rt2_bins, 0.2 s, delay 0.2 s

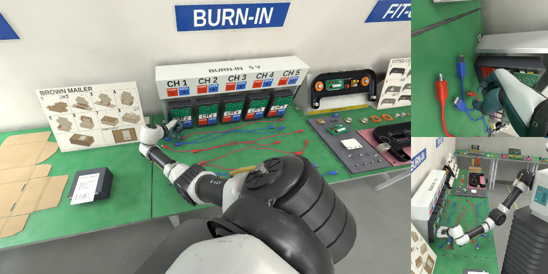R 515 -418 28, -45 -54 -71, 77 -64 0, 11, tips 15 28 124, 15 65 125, 7 43 72, -10 40 66, -22 39 60. Base. Head -49 49. Camera 55 -62 688, 42 -50 -76, -75 -66 2

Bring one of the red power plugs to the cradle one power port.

0 125 127 129 155 106 127 226 128 128 128 128 128 128 128 128 128 128 128 128 128 128 128 128 128 128 128 128
